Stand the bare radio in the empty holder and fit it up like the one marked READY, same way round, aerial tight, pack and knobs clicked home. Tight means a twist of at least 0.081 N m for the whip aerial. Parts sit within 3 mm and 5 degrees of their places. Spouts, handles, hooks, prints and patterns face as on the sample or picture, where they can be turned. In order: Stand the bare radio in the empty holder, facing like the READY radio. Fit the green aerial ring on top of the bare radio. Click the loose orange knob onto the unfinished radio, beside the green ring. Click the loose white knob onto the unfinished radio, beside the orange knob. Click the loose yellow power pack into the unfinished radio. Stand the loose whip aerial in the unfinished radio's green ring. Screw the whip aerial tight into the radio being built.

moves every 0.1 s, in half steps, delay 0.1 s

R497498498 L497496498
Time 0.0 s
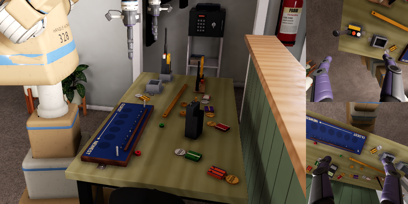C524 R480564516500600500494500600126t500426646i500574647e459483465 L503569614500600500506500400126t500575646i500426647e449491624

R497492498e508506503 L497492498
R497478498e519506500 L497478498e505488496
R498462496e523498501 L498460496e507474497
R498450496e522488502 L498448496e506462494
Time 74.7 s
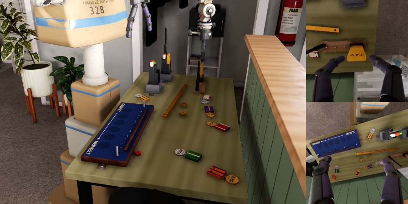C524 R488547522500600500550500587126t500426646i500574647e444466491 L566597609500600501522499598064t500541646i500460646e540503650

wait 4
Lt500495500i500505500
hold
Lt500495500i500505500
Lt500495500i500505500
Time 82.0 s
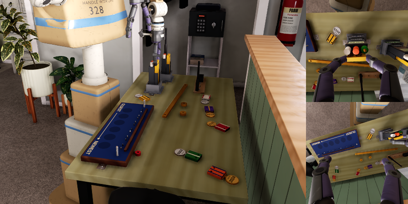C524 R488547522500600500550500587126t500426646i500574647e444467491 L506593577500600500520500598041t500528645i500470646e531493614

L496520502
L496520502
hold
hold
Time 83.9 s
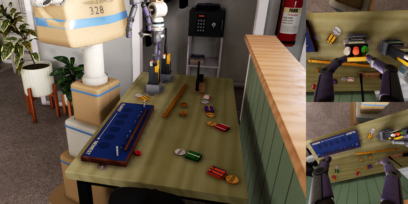C524 R488547522500600500550500587126t500426646i500574647e444466491 L506593577500600500520500598043t500530645i500470646e531494614

Lt500506500i500495500
Lt500506500i500494500
Li500496500
hold
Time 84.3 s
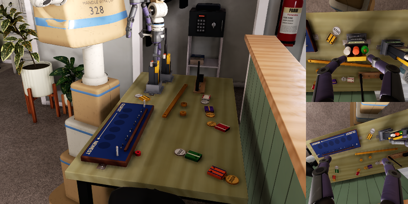C524 R488547522500600500550500587126t500426646i500574647e444466491 L506593577500600500520500598055t500536646i500465646e531494615

L497496501t500494501i500506501
L497482501t500488501i500512501
L504466500t500488500i500512500
L527454499500496500500t500497499i500505499
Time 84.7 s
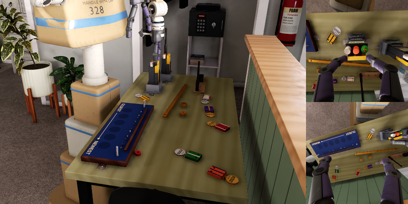C524 R488547522500600500550500587126t500426646i500574647e444466491 L506592577500600500520500598045t500530647i500469647e531494615

L555450495500494500500t500490497i500514496
L579456492500494500500t500490497i500513496e504472534
L593466489500492500500t500497501i500502501e503480525
L599474488500492500500t500494499i500510498e502490516
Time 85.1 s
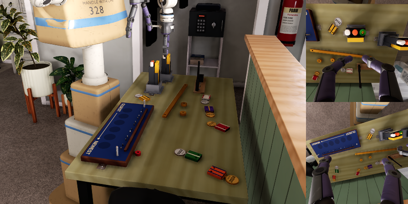C524 R488547522500600500550500587126t500426646i500574647e444466491 L519583576500600500516500599019t500519644i500483644e532488621

L599478490500492500500t500504502i500495503e501498506
L598482489500492500500t500503501e499502494
L598486489499492497500
L593498489499492497500
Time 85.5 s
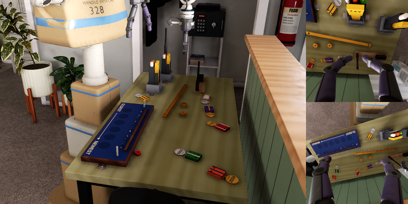C524 R488547522500600500550500587126t500426646i500574647e444466491 L540579573498600500510500600025t500522646i500480646e532486623

L580512490499494497500
L551524495499496497500
L520530499
L503520499
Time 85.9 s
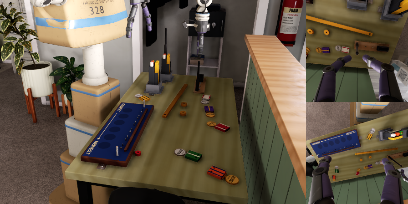C524 R488547522500600500550500587126t500426646i500574647e444466491 L555582571499600500506500600028t500522646i500478647e532490618

hold
L496498502
L496498502
hold
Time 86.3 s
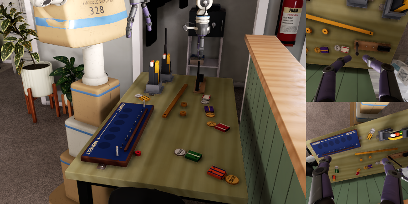C524 R488547522500600500550500587126t500426646i500574647e443466491 L555584572500600500506500600028t500522646i500478647e532492618

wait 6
L496496502
hold
hold
hold
L496514502
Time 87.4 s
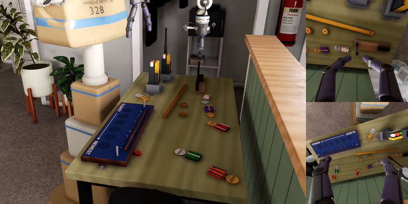C524 R488547522500600500550500587126t500426646i500574647e444466491 L555584572500600500506500600028t500522646i500478647e532492618

L494532501
L496548502
L497554501
L496560502
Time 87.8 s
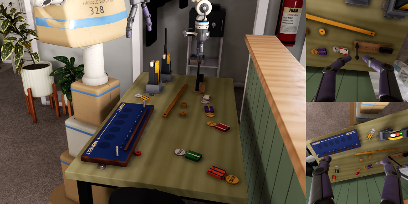C524 R488547522500600500550500587126t500426646i500574647e444466491 L555592572500600500506500600028t500522646i500478647e533496617

L497560501
L496560502
L496558502e498556484
Re503502502 L496548502e498554489
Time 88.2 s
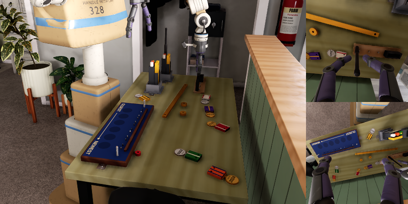C524 R488547522500600500550500587126t500426646i500574647e443466491 L555605572499600500506500600028t500522646i500478647e534505615

L497534501500498500500
L496518502
hold
L496498502
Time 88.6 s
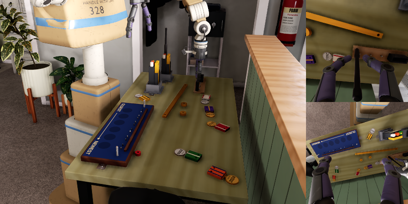C524 R488547522500600500550500587126t500426646i500574647e443466491 L555611571499600500505500600028t500522646i500478647e533513614

hold
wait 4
L499496502
L499494502
L499494502
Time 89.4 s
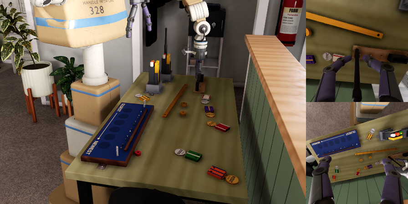C524 R488547522500600500550500587126t500426646i500574647e444466491 L555611572499600500505500600028t500522646i500478647e534513614

hold
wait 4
Lt500495500i500506500
hold
Lt500495500i500506500
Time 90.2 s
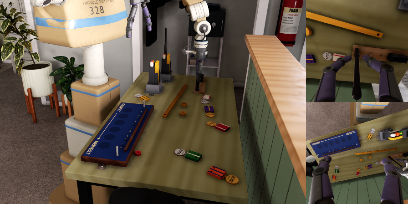C524 R488547522500600500550500587126t500426646i500574647e444466491 L555611572499600500505500600026t500522646i500479647e533513614

Lt500495500i500506499
Lt500496500i500506499
Lt500495500i500505500
Lt500495500i500505500
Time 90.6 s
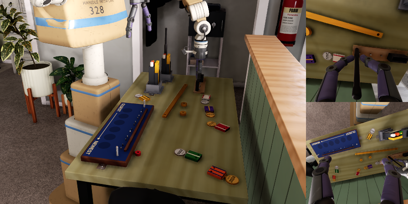C524 R488547522500600500550500587126t500426646i500574647e444466491 L555611572499600500505500600011t500515646i500487646e533513614

Lt500499500i500501500
Lt500495498i500509496
Lt500489495i500518491
Lt500485492i500523487
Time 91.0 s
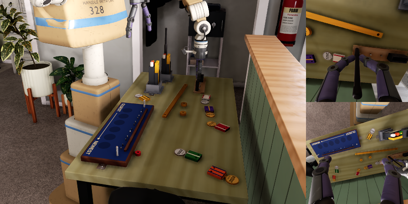C524 R488547522500600500550500587126t500426646i500574647e444466491 L555611572499600500505500600007t500513646i500489647e533513614

Li500522489
L497488501t500485493i500522489
L496470502
L488446504501496498500
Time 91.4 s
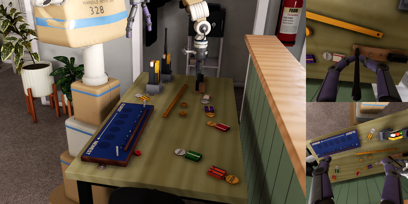C524 R488547522500600500550500587126t500426646i500574647e444466491 L555611571499600500505500600005t500511645i500490646e534513614

L474424507500492500500
L456410509500486500500
L435412515500482500500
L421424518502480501500e502450530
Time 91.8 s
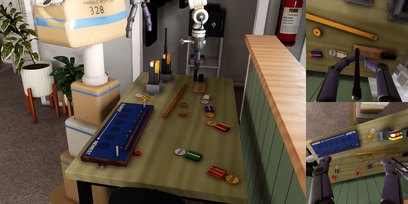C524 R488547522500600500550500587126t500426646i500574647e443466491 L551597572500600500500500600005t500511645i500490646e535503619

L410432521502476501500e495444523
L405440522502474501500e490446515
L402444522502474501500e487446513
L399448523501476503500e486452507
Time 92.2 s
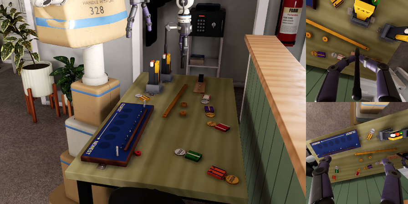C524 R488547522500600500550500587126t500426646i500574647e443466491 L534583576501600500484500599005t500511645i500490646e535492626

L394450524501474503500e484458502
L395454522501474503500
L399464523502474501500
L416484519502478501500
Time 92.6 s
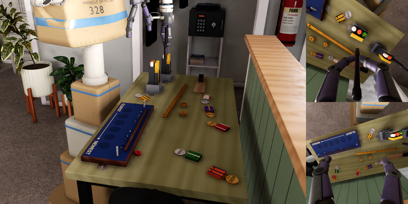C524 R488547522500600500550500587126t500426646i500574647e444466491 L514573581501600499467501594005t500511645i500490646e532483627

L447510511501486503500
L472520506
L491514503
hold
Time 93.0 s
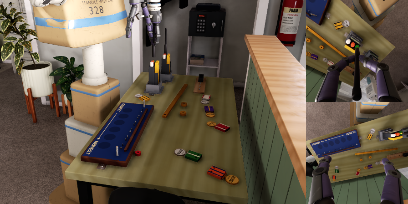C524 R488547522500600500550500587126t500426646i500574647e444466491 L502573583501600500457500590005t500511645i500490646e531483623

hold
L494496501
hold
hold
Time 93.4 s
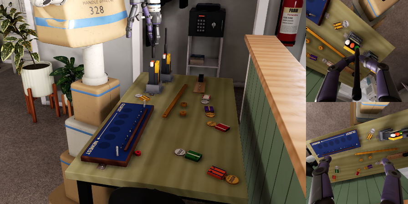C524 R488547522500600500550500587126t500426646i500574647e444466491 L502574584500600500457500590005t500511645i500490646e531483623

hold
L499498502500498500500
hold
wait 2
L498504499
